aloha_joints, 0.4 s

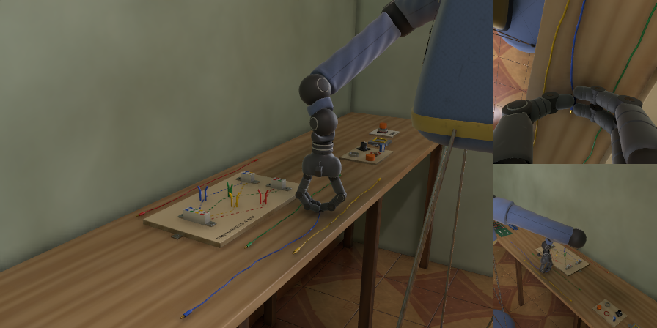R joints 69 49 -110 118 -63 -29 139, 511 -255 13, 0 1 -100, 97 25 0, 0, tips 0 -13 159, 15 7 160, -15 8 160. Torso joints 900. Base. Camera -66 1033 604, 52 -80 -31, -84 -54 0
[1.204, 0.860, -1.922, 2.052, -1.091, -0.501, 2.429, 0.00, 0.000, -0.013, 0.159, 0.015, 0.007, 0.160, -0.015, 0.008, 0.160, 0.900, 0.000, 0.000, 0.000]

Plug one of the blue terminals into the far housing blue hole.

[1.253, 0.871, -1.926, 2.100, -1.132, -0.476, 2.476, 0.00, 0.000, -0.008, 0.155, 0.015, 0.003, 0.158, -0.015, 0.005, 0.158, 0.900, 0.000, 0.000, 0.000]
